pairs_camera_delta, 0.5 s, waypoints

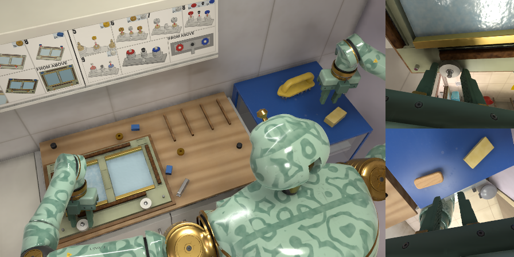R 443 -95 1163, -1 59 81, 99 -8 7, 28. L -336 285 1084, -1 85 53, 100 0 2, 40. Base. Camera 1938, 1 -59 -81

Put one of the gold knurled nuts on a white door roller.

R: position x=+0 y=+0 z=+0 | L: position x=+0 y=-22 z=-12 rotation rx=-0.1 ry=+0.0 rz=+0.1 | base forward=+0 left=+0 turn_left=+0.0
